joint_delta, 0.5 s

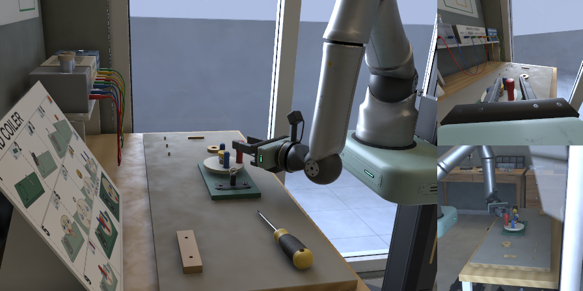R joints -41 48 -3 129 -80 86 -5, 436 38 105, 50 -87 -5, -87 -50 3, 40. Torso joints 457. Base. Camera 705 972 429, -20 -92 -32, -98 20 3

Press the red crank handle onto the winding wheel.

R450417539503574555430523 B500500500
